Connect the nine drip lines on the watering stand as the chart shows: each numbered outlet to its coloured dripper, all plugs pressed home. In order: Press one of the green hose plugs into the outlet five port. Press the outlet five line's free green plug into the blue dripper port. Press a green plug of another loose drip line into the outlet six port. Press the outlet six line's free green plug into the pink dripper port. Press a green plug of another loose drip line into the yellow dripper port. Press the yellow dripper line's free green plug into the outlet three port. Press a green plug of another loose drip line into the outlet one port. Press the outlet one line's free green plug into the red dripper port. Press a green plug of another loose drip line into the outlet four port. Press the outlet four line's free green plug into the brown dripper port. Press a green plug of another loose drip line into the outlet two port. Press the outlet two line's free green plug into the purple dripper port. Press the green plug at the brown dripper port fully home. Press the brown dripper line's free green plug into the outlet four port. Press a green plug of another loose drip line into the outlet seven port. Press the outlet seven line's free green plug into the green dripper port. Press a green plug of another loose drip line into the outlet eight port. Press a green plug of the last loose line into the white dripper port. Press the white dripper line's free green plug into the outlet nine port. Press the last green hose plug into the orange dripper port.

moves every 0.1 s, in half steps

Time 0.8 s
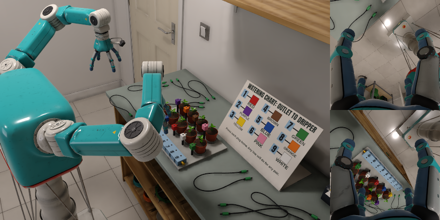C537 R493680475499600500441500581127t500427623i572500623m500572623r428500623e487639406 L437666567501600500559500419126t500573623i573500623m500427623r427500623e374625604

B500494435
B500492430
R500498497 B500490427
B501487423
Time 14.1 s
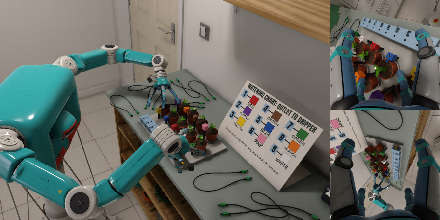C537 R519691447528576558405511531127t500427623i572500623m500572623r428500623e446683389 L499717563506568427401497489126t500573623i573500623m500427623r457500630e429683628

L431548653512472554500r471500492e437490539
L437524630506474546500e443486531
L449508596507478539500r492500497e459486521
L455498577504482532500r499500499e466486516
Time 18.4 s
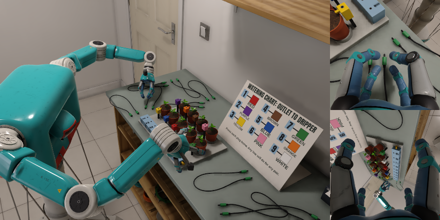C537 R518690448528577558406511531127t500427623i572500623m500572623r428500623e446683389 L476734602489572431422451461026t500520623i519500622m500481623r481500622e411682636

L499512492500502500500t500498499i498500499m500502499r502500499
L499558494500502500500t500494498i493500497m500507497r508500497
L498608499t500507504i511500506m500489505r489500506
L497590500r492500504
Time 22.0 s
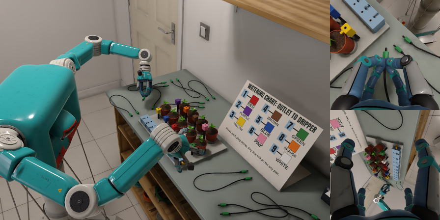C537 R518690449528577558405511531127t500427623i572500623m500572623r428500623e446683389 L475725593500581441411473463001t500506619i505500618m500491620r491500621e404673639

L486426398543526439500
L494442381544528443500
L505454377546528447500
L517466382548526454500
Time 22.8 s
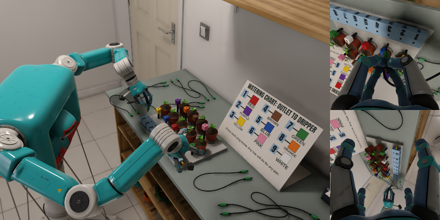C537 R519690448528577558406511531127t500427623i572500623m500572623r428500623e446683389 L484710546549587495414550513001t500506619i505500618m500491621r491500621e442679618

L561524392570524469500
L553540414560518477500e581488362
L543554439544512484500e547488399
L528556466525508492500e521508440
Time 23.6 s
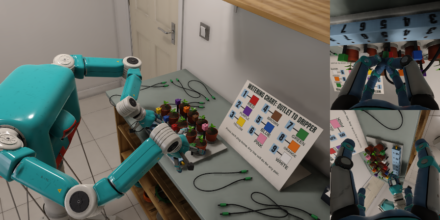C537 R518690448528577558406511531127t500427623i572500623m500572623r428500623e446683389 L498726526566571524428550549001t500506619i505500618m500491621r491500621e462682585

hold
Lt500490494i485500490m500520486r521500486
Lt500489493i483500489m500522485r522500485
Lt500487491i481500486m500524482r525500482
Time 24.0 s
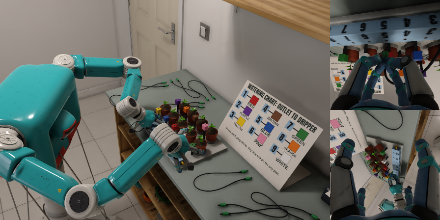C537 R518690448528577558406511531127t500427623i572500623m500572623r428500623e446683389 L498726526566571524428550549002t500506619i505500618m500491621r491500621e462682585

hold
Lm500525482
hold
hold
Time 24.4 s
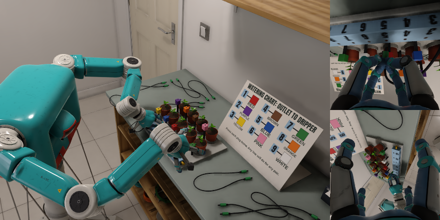C537 R518690448528577558406511531127t500427623i572500623m500572623r428500623e446683389 L498726526566571524428550549001t500506619i505500619m500491621r491500621e461682585

Lt500492495i487500492m500518488r519500488
hold
hold
Lt500489493i484500489m500521485r522500485
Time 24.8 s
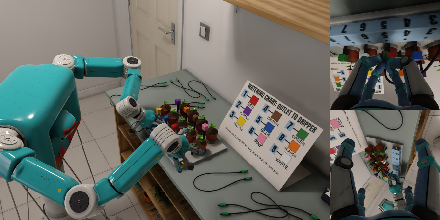C537 R518690448528577558406511531127t500427623i572500623m500572623r428500623e446683389 L498726526566571524428550549002t500506620i505500619m500491621r491500621e461682585

Lt500487492i481500487m500524483r524500483
Lt500486490i479500484m500526480r527500480
Lt500486490
L499504502500500497500
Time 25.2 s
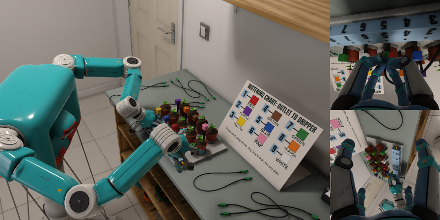C537 R518690448528577558406511531127t500427623i572500623m500572623r428500623e446683389 L498726526566571524428550549001t500506620i505500619m500491621r491500622e461682585

L500516503498500493500t500486490
L499522504498500493500t500490494i485500490m500520486r521500486
L497518503t500491494i486500491m500519487r519500487
L497512500
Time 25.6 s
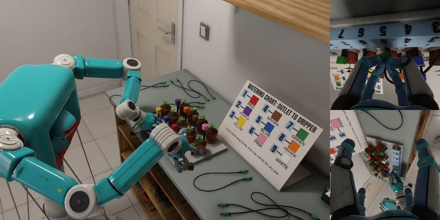C537 R518690449528577558406511531127t500427623i572500623m500572623r428500623e446683389 L499730527568569523430553548001t500506620i505500619m500491621r491500622e461684586

L498510499t500491494
L497508500
L497506500t500489493i483500489m500522485r522500485
Lt500487491i481500486m500524482r525500482
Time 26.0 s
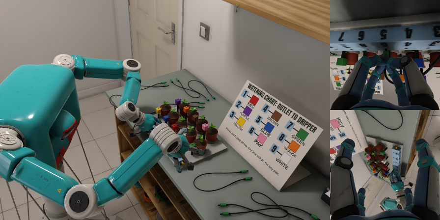C537 R518690448528577558406511531127t500427623i572500623m500572623r428500623e446683389 L498731526569569523430553548002t500506620i505500619m500491622r491500622e461685585

L499504502t500485489i479500483m500527479r527500479
hold
L499506502
L497512500t500486490
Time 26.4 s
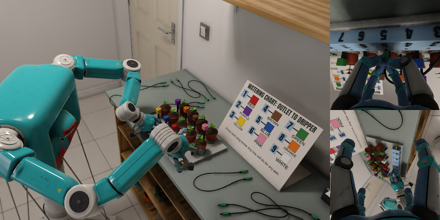C537 R518690448528577558406511531127t500427623i572500623m500572623r428500623e446683389 L499731526569569523431553548001t500505620i505500619m500491621r491500622e461685585

L496518502
L496522502
L497526500i479500484
L499526502
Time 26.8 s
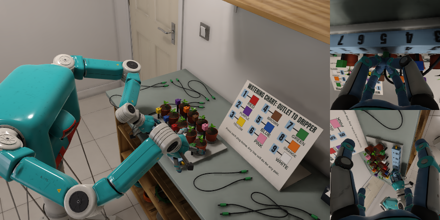C537 R518690449528577558406511531127t500427623i572500623m500572623r428500623e446683389 L499733526570568524431554548001t500506620i504500619m500491621r491500622e460687585

L497528500
hold
hold
L497514500
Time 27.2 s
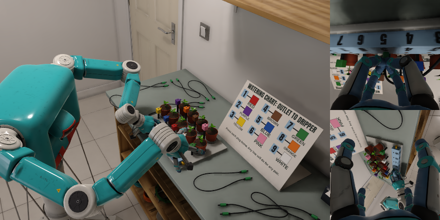C537 R518690449528577558406511531127t500427623i572500623m500572623r428500623e446683389 L499733526570567524431555548001t500506620i504500619m500491621r490500622e460687585

L499504502
L499498502
L499494502
L499494502499500502500
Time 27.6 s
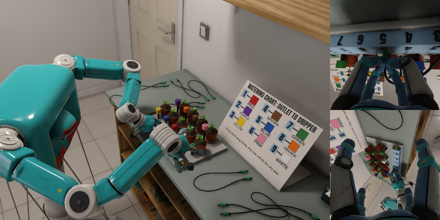C537 R519690449528577558405511531127t500427623i572500623m500572623r428500623e446683389 L499733527569569523430553548001t500506620i505500619m500491622r491500622e460687585

Lt500488492i482500487m500524483r525500483
Lt500491494i486500491m500519487r520500487
hold
Lt500491494
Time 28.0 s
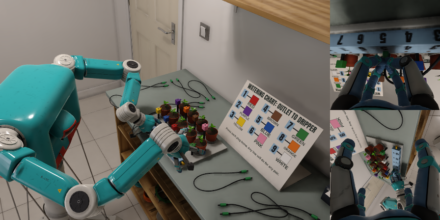C537 R519690448528577558406511531127t500427623i572500623m500572623r428500623e446683389 L499733527568569523430553548001t500506620i505500619m500492622r491500622e460686586

hold
Lt500492495i488500492m500517489r518500489
Lt500499499i497500498m500508495r508500495
Lt500507502i507500503m500497500r497500500
Lt500509503i511500504m500492501r493500501
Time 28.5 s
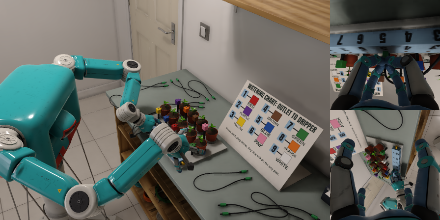C537 R518690448528577558406511531127t500427623i572500623m500572623r428500623e446683389 L499733527568569523430553548007t500510621i508500620m500490622r489500622e460686586

Lt500508502m500492501r493500501
Lm500492502r493500502
Lm500497501r497500501
hold
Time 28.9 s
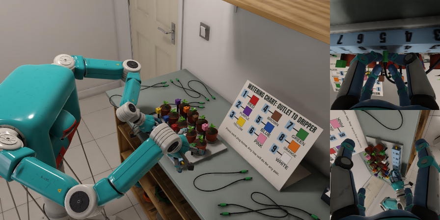C537 R518690448528577558406511531127t500427623i572500623m500572623r428500623e446683389 L499733527568569523430553548020t500516623i515500623m500483623r483500623e460686586

L493486502t500502500i502500500m500499500r499500500
L481464507i502500500e502478510
L475444518506508502500t500501500
L476434535519524505500
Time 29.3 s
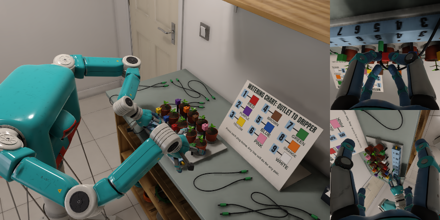C537 R518690448528577558405511531127t500427623i572500623m500572623r428500623e446683389 L495725529569569522432550553023t500518623i517500623m500482623r483500623e460682588

L481438544532540511500
L489450545545554514500
L491462542551560516500t500504500i504500500m500497500r496500500
L491466545553562515500
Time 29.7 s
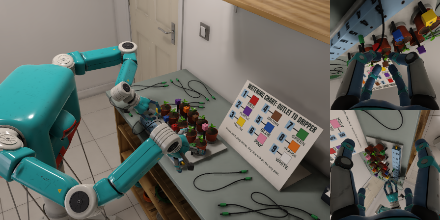C537 R519690448528577558405511531127t500427623i572500623m500572623r428500623e446683389 L493715539569570518457520588026t500520623i519500623m500481623r481500623e457668599

L492470550554562513500i504500500m500497500
L494474552552564512500e457442555
L495478553552564512500e450442557
L495482553554564511500
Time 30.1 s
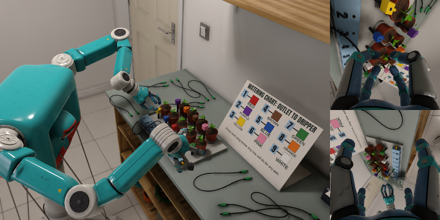C537 R518690449528577558405511531127t500427623i572500623m500572623r428500623e446683389 L492710550570570513501481598030t500522623i522500623m500479623r479500623e448655611

L495490556555564509500
L497494557555564509500
L497500557553564508500
L497504554555566506500
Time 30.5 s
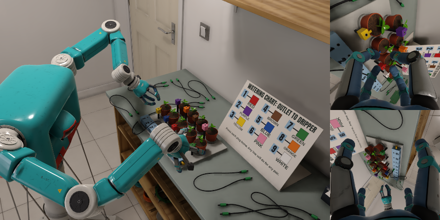C537 R518690448528577558405511531127t500427623i572500623m500572623r428500623e446683389 L491710562570571508545447572030t500522623i522500623m500478623r478500623e435649622

L495510553553564505500
L496516551554564503500
L498524550554564503500
L499530548556564502500
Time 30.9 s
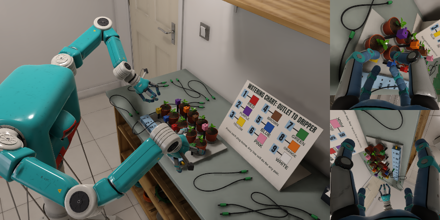C537 R518690449528577558405511531127t500427623i572500623m500572623r428500623e446683389 L491715572570571503569430518030t500522623i522500623m500478623r478500623e424648629

L499534546554564501500
L498538543554564501500
L499544538554566498500
L497548532554566498500e491504505
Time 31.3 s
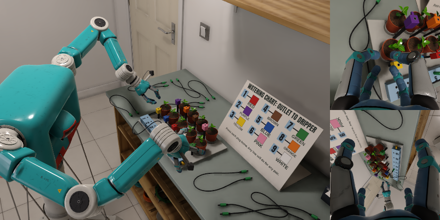C537 R518690448528577558406511531127t500427623i572500623m500572623r428500623e446683389 L491724581571571497563435458030t500522623i522500623m500478623r478500623e417649632

L498550527549558497500
L499548520539548496500
L497550513527532499500
L498550509
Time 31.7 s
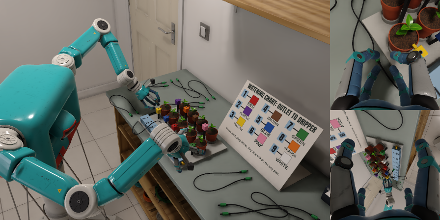C537 R518690449528577558406511531127t500427623i572500623m500572623r428500623e446683389 L491736585570571494544450426030t500522623i522500623m500478623r478500623e418651633

L499536504
L499516502
L497500500501500498500
hold
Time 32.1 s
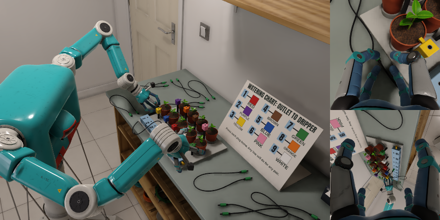C537 R518690448528577558406511531127t500427623i572500623m500572623r428500623e446683389 L491739585570571494544450425030t500522623i522500623m500478623r478500623e421654632

hold
L500500500t500498500i496500499m500504499r504500499
L500504500t500494498i490500496m500510496r510500496
L499508502t500498500i496500499m500504499r504500499
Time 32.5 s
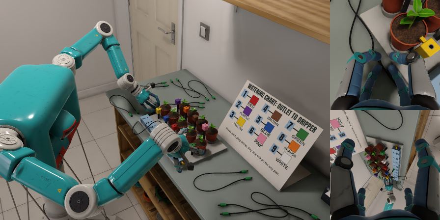C537 R518690448528577558406511531127t500427623i572500623m500572623r428500623e446683389 L491740585570571495544450425021t500518622i517500621m500484621r484500621e421654632

L499510502t500501501i502500501m500498501r498500501
L498508499
L498508499
L498508499
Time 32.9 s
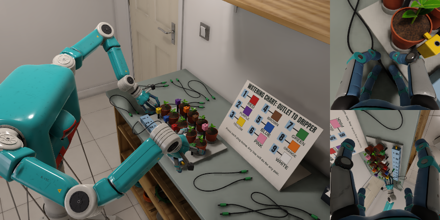C537 R518690448528577558406511531127t500427623i572500623m500572623r428500623e446683389 L491743585570571494544450425027t500520623i520500623m500480623r480500623e422656632

L497510500m500499500
L499510502r499500500
L499508502
L498508499
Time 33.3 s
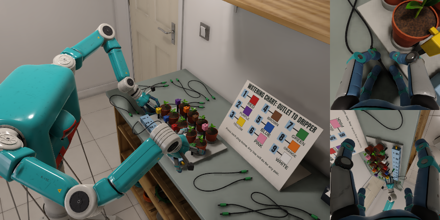C537 R518690448528577558406511531127t500427623i572500623m500572623r428500623e446683389 L491745585570571495544450425027t500520623i520500623m500480623r480500623e423658631

L498506499
L497496500
Lm500498501
L500496500
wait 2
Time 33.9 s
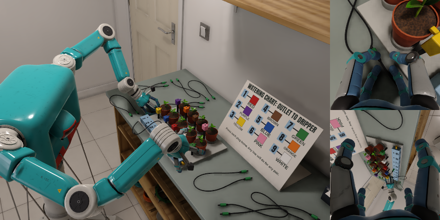C537 R518690448528577558406511531127t500427623i572500623m500572623r428500623e446683389 L491745585570571494544450425027t500520623i520500623m500480623r480500623e423658631

hold
L497496503t500498500i499500500m500501500r502500500
L494496508t500495498i494500498m500506498r505500498
L490496515t500490495i487500494m500513494r513500494
L486496520t500501500i500500501m500501500r500500501
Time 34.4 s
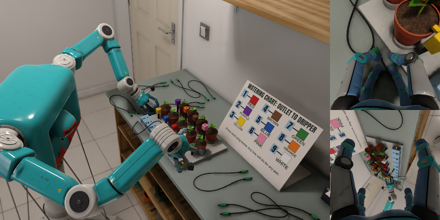C537 R518690448528577558406511531127t500427623i572500623m500572623r428500623e446683389 L490745587570571494544450425018t500516622i515500621m500485621r484500621e422657632

L485496524t500503502i503500502m500497502r497500502
L484498526i506500503
L483498527i503500501
L483498527
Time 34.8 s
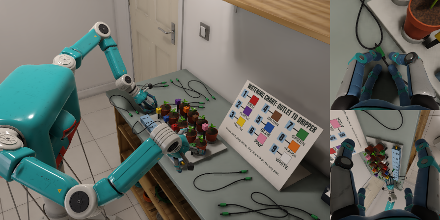C537 R518690448528577558405511531127t500427623i572500623m500572623r428500623e446683389 L487745592570571494544450425023t500519623i518500623m500482623r482500623e416656634

L485498524m500499500
L488498518
L493498512r498500501
L496496507t500504500i504500500m500496500r495500501
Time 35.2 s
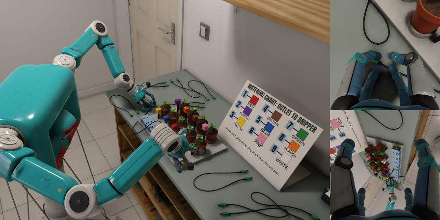C537 R518690448528577558406511531127t500427623i572500623m500572623r428500623e446683389 L484745596570571494544450425024t500519624i518500623m500482623r482500623e412655636

L502490504t500505500i505500500m500495500r492500501
L506482502t500503499i503500500m500497500
L512476502t500505500i506500500m500494500r492500500
L516472503t500504500r496500500
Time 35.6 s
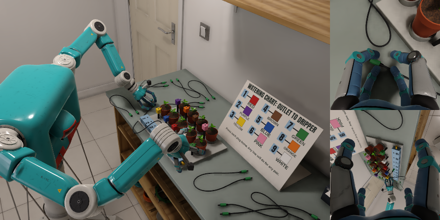C537 R518690449528577558406511531127t500427623i572500623m500572623r428500623e446683389 L486742597570571494544450425033t500523623i523500623m500477623r475500624e411653636

L510480503r498500499
L502490501
Lr501500500
L500496500
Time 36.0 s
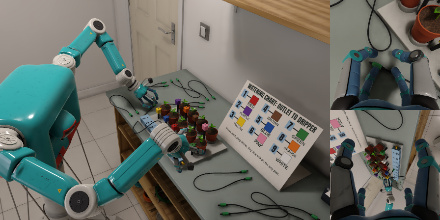C537 R518690449528577558406511531127t500427623i572500623m500572623r428500623e446683389 L487740597570571494544450425040t500527623i527500623m500474623r473500623e411652636

hold
hold
L498498499499498502500
L498496499497486503500
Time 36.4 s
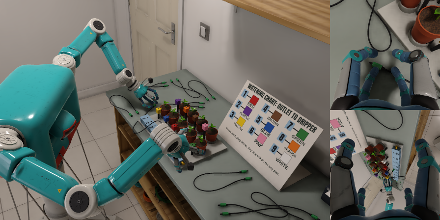C537 R518690449528577558406511531127t500427623i572500623m500572623r428500623e446683389 L487740597570571495545450426040t500527623i527500623m500473623r474500623e411652636

L498496499498472506500
L497498500498456509500
L499498502498442512500
L499498502500434510500
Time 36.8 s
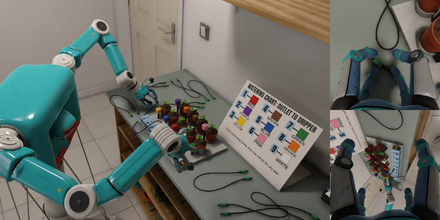C537 R518690449528577558406511531127t500427623i572500623m500572623r428500623e446683389 L487740598564575514568452444040t500527623i527500623m500473623r474500623e418653633

L500498500501432506500
L498498499503432503500e573512462
L499498502506434499500
L500498500507440495500
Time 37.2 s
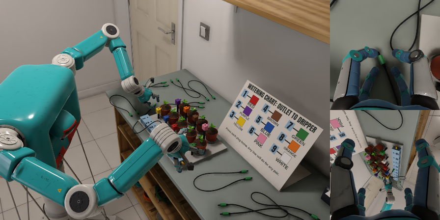C537 R518690448528577558406511531127t500427623i572500623m500572623r428500623e446683389 L487740599548576543587454483040t500527623i527500623m500473623r474500623e432656626

L499500502507448495500
L499498502507460495500
L500498500505470494500
L497498500503484497500
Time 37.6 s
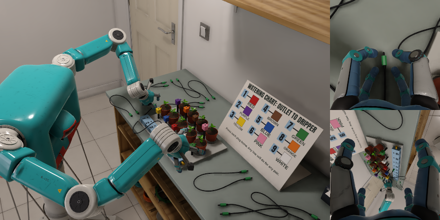C537 R518690448528577558406511531127t500427623i572500623m500572623r428500623e446683389 L487740599535572560587451509040t500527623i527500623m500473623r474500623e441660620

hold
hold
hold
L500498500t500495500i496500500m500504500r505500500
L502502501500498500500t500494500i495500500m500505500r506500500
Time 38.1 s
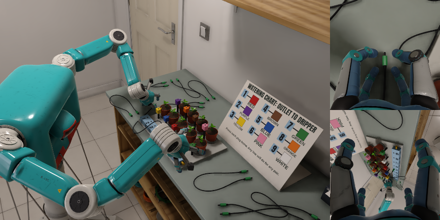C537 R518690448528577558406511531127t500427623i572500623m500572623r428500623e446683389 L487740599534572561586451511039t500526623i526500623m500474623r474500623e441660619

L502506501t500494500i495500500m500505500
L502508501t500496500i495500500m500505500r504500500
L500508500t500495498i493500498m500507498r508500497
L497508500t500499500i498500500m500502500r502500500
